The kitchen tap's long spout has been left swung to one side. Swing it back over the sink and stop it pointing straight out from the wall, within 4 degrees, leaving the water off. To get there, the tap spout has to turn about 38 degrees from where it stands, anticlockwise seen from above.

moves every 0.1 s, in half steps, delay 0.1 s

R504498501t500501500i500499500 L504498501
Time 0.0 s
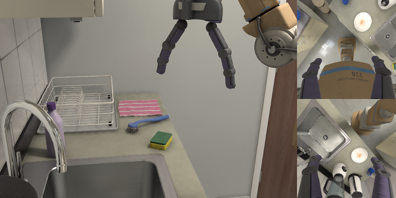C520 R522540393500600500579500439126t500426646i500574647e541471447 L592518337500600500421500561126t500575646i500426647e649473329

R499500503499502503500t500512500i500488500
R489506504497508505500
R473512508497514509500t500511499i500489499
R459520511496520514500t500507499i500490499
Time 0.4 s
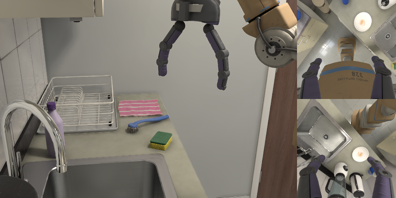C520 R520541394498600499577501436109t500437646i500562647e541471448 L592518337500600500421500561126t500575646i500426647e649473329

R448526514493524517500t500506500i500489500
R442530516491528519500t500505500i500488500
R438532515492530521500t500506500i500488500
R437532513493532523500t500507500i500488500e484514509
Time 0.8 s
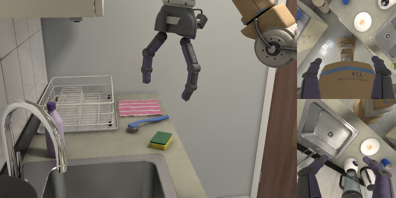C520 R508547397486599495564505423089t500444646i500550647e537475452 L592518338500600500421500561126t500575646i500426647e649473329

R437534513493532523500t500508500i500488500e490512507
R438532515492530521500t500508500i500489500e485516505
R438534515492530521500t500508500i500495500
R438534515491530524500t500508500i500496500
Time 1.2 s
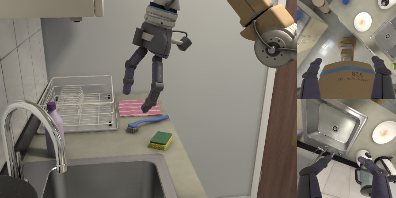C520 R494554400471596495544509411066t500454646i500536647e534479453 L592518337500600500421500561126t500575646i500426647e649474329

R438536515491530524500t500508500
R438536515492532521500t500502500i500495500
R437536513492532521500t500509499i500484497
R439536513493530523500t500503499i500495499
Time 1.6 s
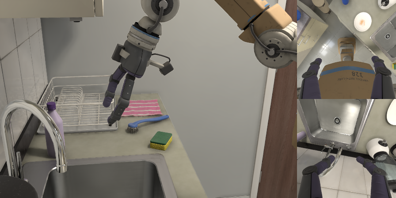C520 R479562403456590498522509403055t500461646i500533647e528483453 L592518338500600500421500561126t500575646i500426647e649474329

R439536513493530523500t500512498i500489497
R439538513491530524500t500500501i500509502
R443538511492528521500e464534473
R449538510491528519500i500510502
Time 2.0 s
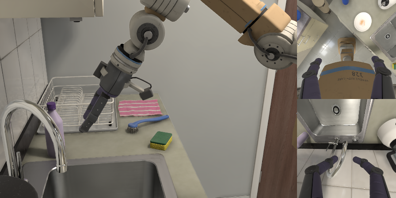C520 R466571405443582504500505400042t500469645i500527646e522488448 L592518337500600500421500561126t500575646i500426647e649473329

R463530507494520514500i500504500
R476522505495514512500
R490510503498508507500
hold
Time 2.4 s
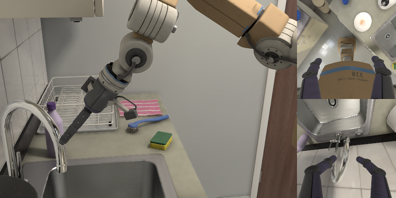C520 R458577407437577509486500401051t500466646i500534647e517493443 L592518337500600500421500561126t500575646i500426647e649473329

hold
hold
hold
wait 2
R506492500
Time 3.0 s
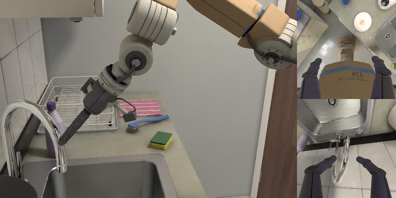C520 R458577407437577510485500401051t500466646i500534647e517493442 L592518337500600500421500561126t500575646i500426647e649473329

hold
hold
hold
R497500503t500504500i500497500
R491506505t500512500i500488500
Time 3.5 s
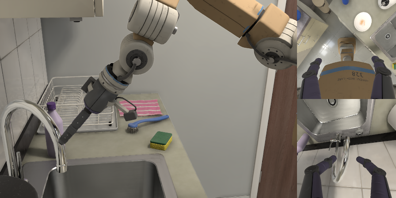C520 R458577407437577510485500401051t500466646i500534647e517493442 L592518337500600500421500561126t500575646i500426647e649473329

R485512507499500503500t500512500
R483516505t500513500i500488500
R483516505t500506500i500495500
R485514505t500505500i500495500
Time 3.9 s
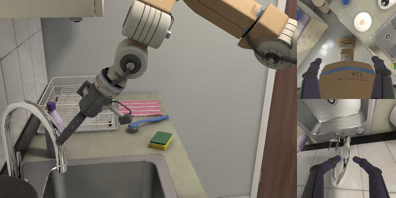C520 R455580408436576509485500401027t500479646i500523647e516496443 L592518337500600500421500561126t500575646i500426647e649473329

R490510503500500500500t500502499i500497499
R494506502t500507497i500491497
R496504501t500510496i500486495
R499504503t500512496i500484494
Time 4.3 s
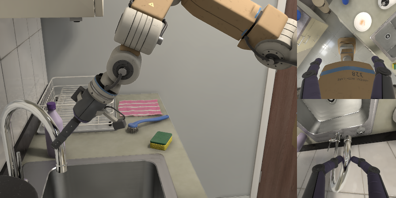C520 R452582408436576509485500401019t500483646i500519646e514498442 L592518337500600500421500561126t500575646i500426647e649473329

R502504508500498500500t500513495i500480492
R505502517501492502500
R511502528501486504500
R517502541502480506500
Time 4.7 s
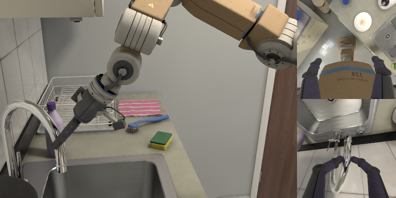C520 R452583409435576507488499401017t500485645i500519646e514498445 L592518337500600500421500561126t500575646i500426647e649473329

R518502551500474508500
R517502553500470508500e532536611
R515502554500468508500e549514596
R513504555502468508500i500479492e557490575
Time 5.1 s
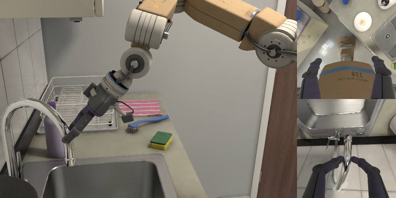C520 R455583417431573495506499400017t500485645i500519646e519504465 L593518338500600500421500561126t500575646i500426647e649473330

R511504555500468508500
R507504556500470508500
R504504560498470507500
R502504560498470507500
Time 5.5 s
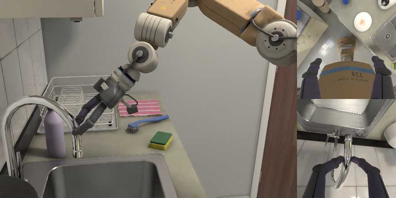C520 R457583426430569480527499404017t500485645i500519646e531501479 L592518337500600500421500561126t500575646i500426647e649474329

R498504553498472507500t500512495i500478491
R497502545498476507500
R497502532500484506500
R498502520501490504500i500477491
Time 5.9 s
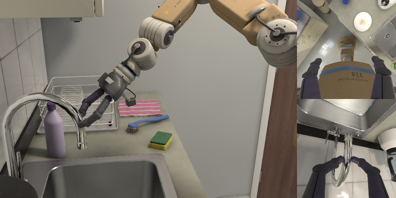C520 R458583436433565465546499411017t500485645i500519645e540500485 L592518338500600500421500561126t500575646i500426647e649474329

R499502509501496502500t500513495
hold
hold
hold
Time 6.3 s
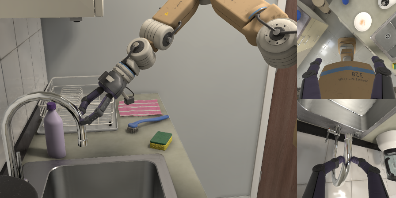C520 R457583439433564461550500413017t500485645i500519645e541500486 L592518337500600500421500561126t500575646i500426647e649474329

Rt500507497i500488496
R503500501t500499500i500499500
R505498503t500498500i500502500
R510496505t500496500i500504500
R519490509t500487500i500510500
R530482516t500479501i500521500
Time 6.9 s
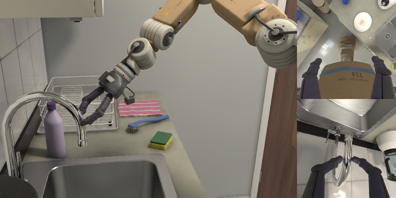C520 R458583440433564462550500413024t500482645i500523646e542500486 L592518337500600500421500561126t500575646i500426647e649474329

R542474520i500515501
R550470526i500508501
R552468526
R548470527
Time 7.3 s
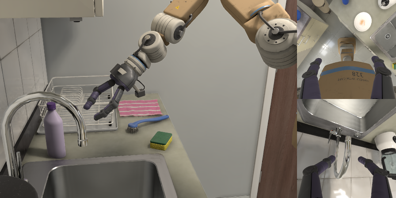C520 R466578444433564462549500413059t500462646i500538647e549495488 L592518337500600500421500561126t500575646i500426647e649473329

R541476523
R533480517
R523486512
R514490506
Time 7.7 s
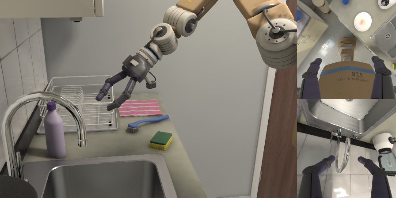C520 R473574448433564462550500413059t500462646i500538647e559490488 L592518337500600500421500561126t500575646i500426647e649474329

R508494504
hold
hold
hold
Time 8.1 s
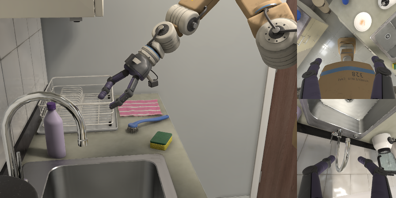C520 R474574449433564462550500413059t500462646i500538647e561489488 L592518337500600500421500561126t500575646i500426647e649474329

hold
hold
hold
hold
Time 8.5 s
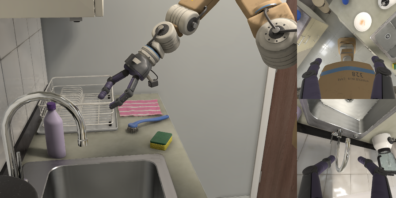C520 R474574449433564462550500413059t500462646i500538647e561489489 L592518337500600500421500561126t500575646i500426647e649474329

hold
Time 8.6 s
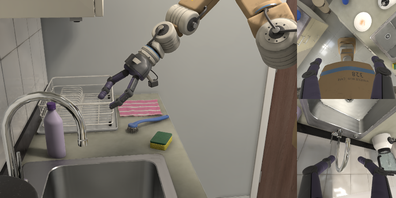C520 R474574449433564462550500413059t500462646i500538647e561489489 L592518337500600500421500561126t500575646i500426647e649474329

hold
hold
hold
hold
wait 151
done
